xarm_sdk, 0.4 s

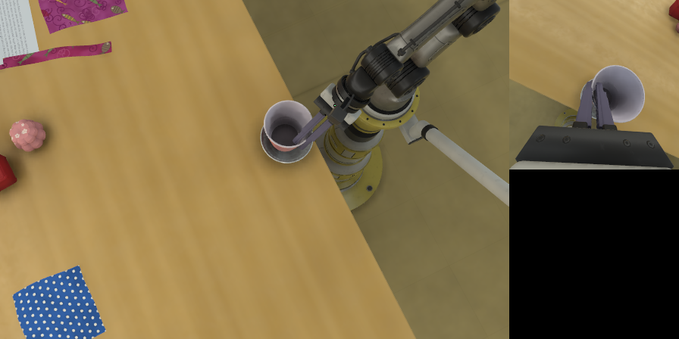R 274 52 126, 63 12 -76, 34 -93 14, 6. Camera 475 240 1125, -9 -17 -98, -90 43 0
arm.set_servo_cartesian([273.9, 52.4, 126.5, 169.6, -39.0, 26.9])
arm.set_gripper_position(63)

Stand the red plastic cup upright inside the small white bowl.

arm.set_servo_cartesian([274.2, 52.4, 106.9, 169.6, -39.1, 27.0])
arm.set_gripper_position(62)
